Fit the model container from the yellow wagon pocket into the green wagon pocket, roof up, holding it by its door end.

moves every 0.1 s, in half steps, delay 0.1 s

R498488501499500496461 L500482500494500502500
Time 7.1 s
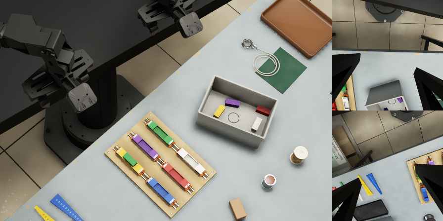C565 R460779385499600500581501558066 L520795444501600501581499558066

R507502495
R523522488499498496500
R545542478496496495500
R567560468495496493500
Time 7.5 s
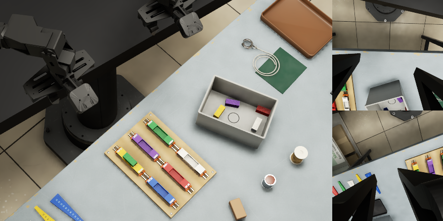C565 R462780384500600500581500559027 L520795443501600501581499558066

R582570461495494491500
R591580456494494489500
R598586451494492487500
R603588448494492487500
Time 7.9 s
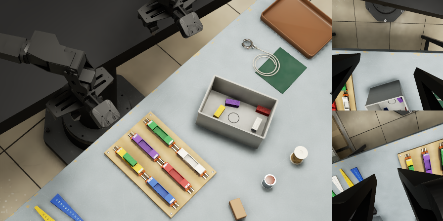C565 R473792379503600498579499562027 L520795443501600501581499558066

R604590447494492487500
R603592448494492487500
R598592451493494486500
R591590456493494486500
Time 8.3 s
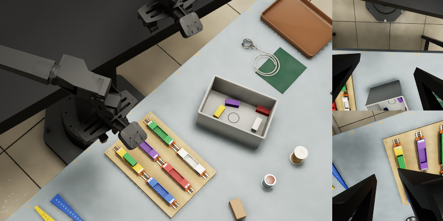C565 R488808372508600496576497565027 L520795443501600501581499558066

R572588464494494489500
R548584475
R526570485496496495500
R514550491
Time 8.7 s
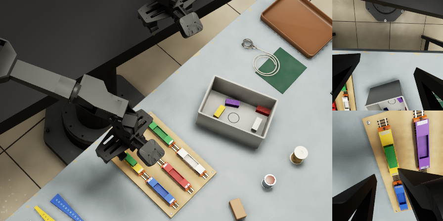C565 R498823367512599494574495568027 L520795443501600501581499558066

R504534494
hold
hold
R501500497
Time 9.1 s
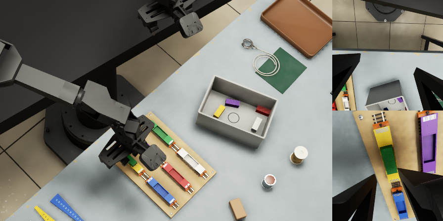C565 R499829367513599494573495568027 L520795443501600501581499558066

hold
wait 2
R510504499499502496500
R518510498498504494500
R523518498
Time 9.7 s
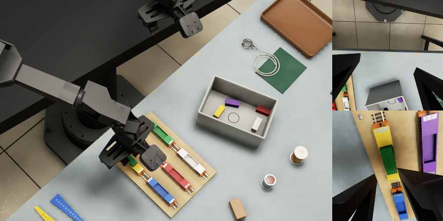C565 R499829367513599493573495568027 L520795443501600501581499558066

R523520498
R520510497
hold
R514488497
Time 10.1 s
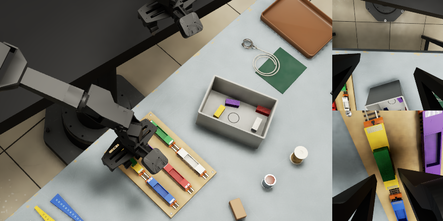C565 R501834366513599493574495567027 L520795443501600501581499558066

R513480500
hold
hold
hold
hold
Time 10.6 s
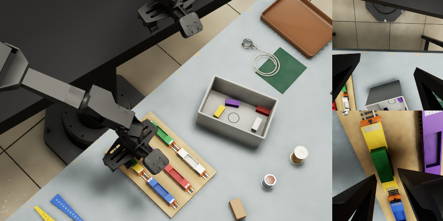C565 R502835366513599493574495567027 L520795443501600501581499558066

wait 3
R508480497498500494496
R504480494499500496492
hold
R504480494499500496490
hold
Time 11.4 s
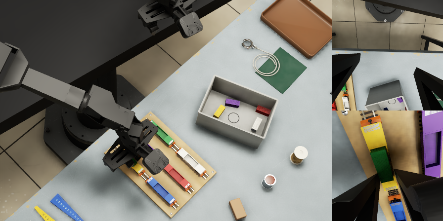C565 R502835366513599493574495567019 L520795443501600501581499558066

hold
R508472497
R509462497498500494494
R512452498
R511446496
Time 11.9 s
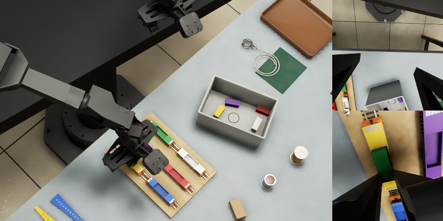C565 R501834366512599493574495567014 L520795443501600501581499558066

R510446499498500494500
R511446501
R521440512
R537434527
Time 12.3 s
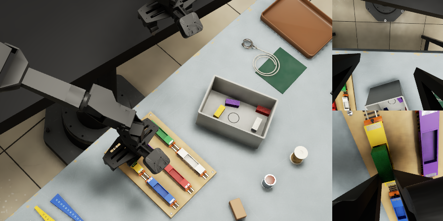C565 R501832366511599494575496567014 L520795443501600501581499558066

R563438552497500492500
R583454575
R598470589498500494500
R603476589499498492500
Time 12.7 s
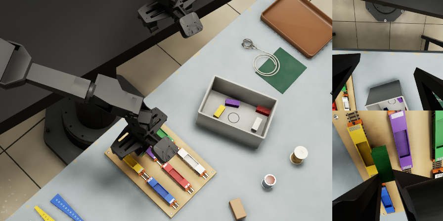C565 R508825372513599493575495566014 L520795443501600501581499558066

R584484572
R557498550
R525516529500500500500
R504528518499500504500
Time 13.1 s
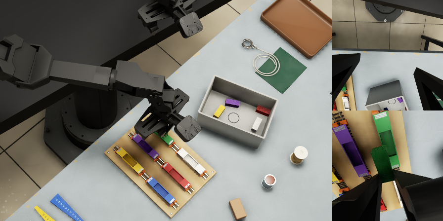C565 R521825384515599493574493566014 L520795443501600501581499558066

R497520510
R498510505
hold
hold
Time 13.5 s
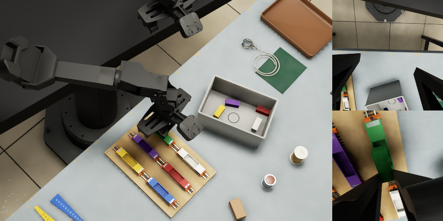C565 R521830386512599494575495566014 L520795443501600501581499558066

hold
hold
R503492501
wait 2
R503498503
R503504503
R502510506
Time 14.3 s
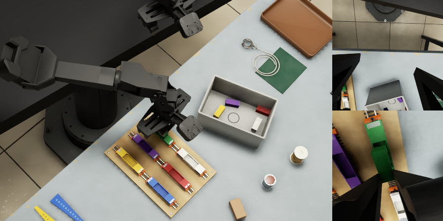C565 R521830386512599494575495566014 L520795443501600501581499558066

R501510504
R501504504
hold
hold
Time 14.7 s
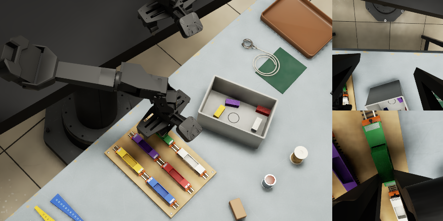C565 R521833386512599494575495566014 L520795443501600501581499558066

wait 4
R504494501
R506494500
hold
R504488499
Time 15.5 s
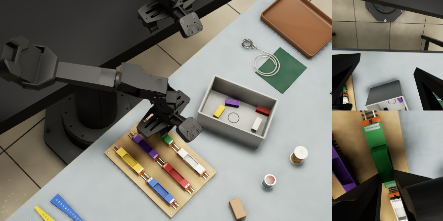C565 R521833386511599494575496566014 L520795443501600501581499558066

R504486499
R506490498
R504494499
R504498499
hold
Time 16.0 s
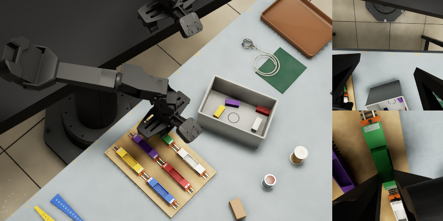C565 R521834386511599494575496566014 L520795443501600501581499558066

hold
R502494499
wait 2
R502494499499500498512
hold
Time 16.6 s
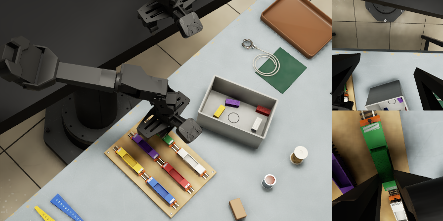C565 R521835386512599493575496567015 L520795444501600501581499558066

hold
hold
R506470500500500494500
R511432501499500490500
R509398501497500486519
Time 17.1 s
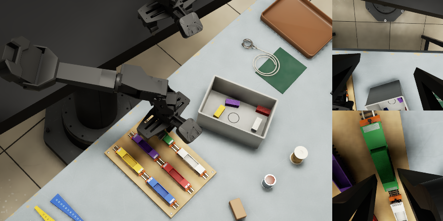C565 R521835386512599493575496567026 L520795443501600501581499558066

R503368501
R487352505
R467340509500498487500
R457350511
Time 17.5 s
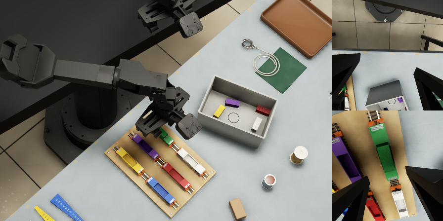C565 R520826386512599493575496566045 L520795443501600501581499558066

R451374511
R460400507
R474422505
R486436503
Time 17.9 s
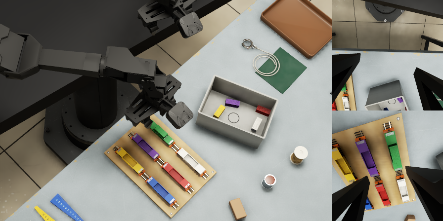C565 R514815388512599494574495567045 L520795443501600501581499558066

hold
hold
hold
R496448501499500490500
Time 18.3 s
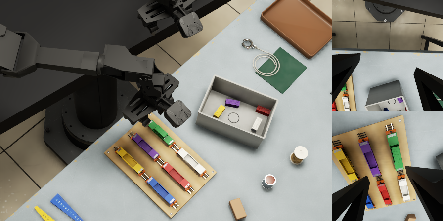C565 R513814388512599494574495567045 L520795443501600501581499558066

hold
hold
hold
hold
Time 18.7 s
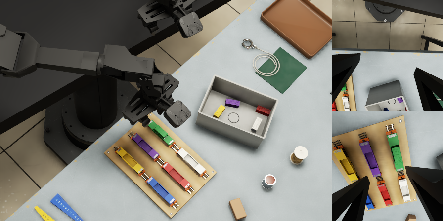C565 R513814388512599494574495567045 L520795443501600501581499558066

done
